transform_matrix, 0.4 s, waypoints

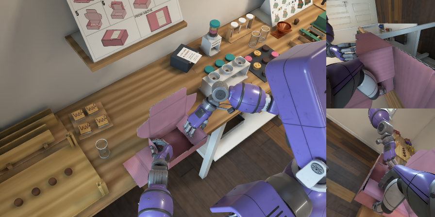R 439 -65 63, 1 -2 -100, 5 100 -2, 44, tips 15 17 124, 21 77 125, 4 76 125, -12 77 121. L 496 122 40, 90 0 -43, 5 99 9, 0, tips 14 -35 124, 21 -47 125, 3 -46 124, -12 -46 121. Base. Camera 25 455 1121, 46 -36 -81, -60 -80 2
right matrix: -0.999 0.049 0.005 0.439 0.049 0.999 -0.024 -0.065 -0.006 -0.023 -1.000 0.063; gripper: 0.044; thumb: 0.015 0.017 0.124; index: 0.021 0.077 0.125; middle: 0.004 0.076 0.125; ring: -0.012 0.077 0.121
left matrix: -0.432 0.045 0.901 0.496 0.102 0.995 -0.001 0.122 -0.896 0.092 -0.434 0.040; gripper: 0.000; thumb: 0.014 -0.035 0.124; index: 0.021 -0.047 0.125; middle: 0.003 -0.046 0.124; ring: -0.012 -0.046 0.121
base: 0.000 0.000 0.000

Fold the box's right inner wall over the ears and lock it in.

right matrix: -1.000 -0.026 0.003 0.439 -0.026 0.971 -0.239 -0.071 0.004 -0.239 -0.971 0.046; gripper: 0.045; index: 0.021 0.076 0.125; middle: 0.005 0.076 0.126
left matrix: -0.428 0.046 0.903 0.495 0.106 0.994 -0.001 0.122 -0.898 0.095 -0.430 0.031; thumb: 0.017 -0.073 0.104; index: 0.017 -0.019 0.108; middle: 0.005 -0.038 0.120; ring: -0.012 -0.044 0.120
